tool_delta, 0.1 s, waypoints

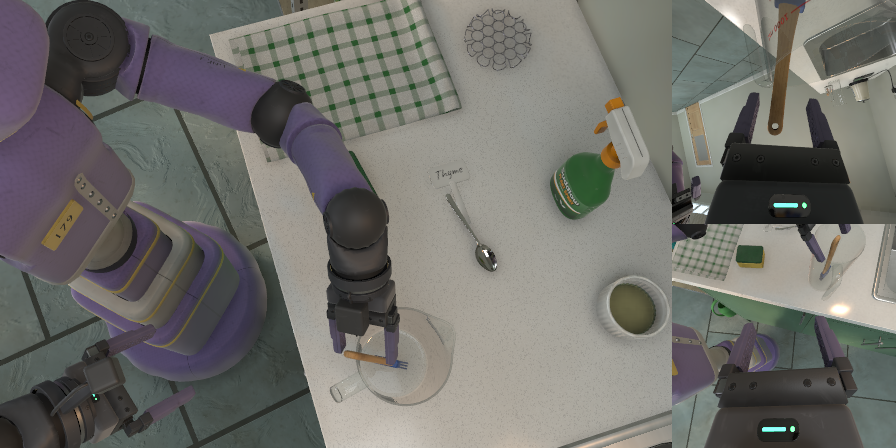R -173 674 38, 66 60 45, 59 -5 -80, 68. L 42 760 64, 9 73 -68, 92 -32 -22, 54. Camera 939, 1 96 27, 100 -1 0

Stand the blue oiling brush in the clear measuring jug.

R500500500500500500500 L501499500500502500513
